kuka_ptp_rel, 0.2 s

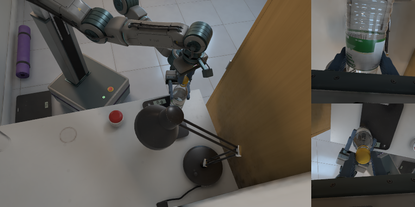R joints 65 -10 45 -5 -110 -145, 792 -125 266, 0 0 -100, -46 -89 0, 31. L joints 41 -16 36 90 -46 -107, 798 -133 145, 54 -84 0, 84 54 0, 60. Torso joints 879. Camera 898 -588 920, -19 42 -89, 85 52 6

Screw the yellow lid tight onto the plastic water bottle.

R: PTP_REL {A1 -0.07, A2 0.09, A3 -0.61, A4 0.13, A5 0.44, A6 7.35}
R: GRIP(20.7)
L: PTP_REL {A1 0.06, A2 0.00, A3 -0.13, A4 0.07, A5 0.01, A6 -0.08}
L: GRIP(50.5)
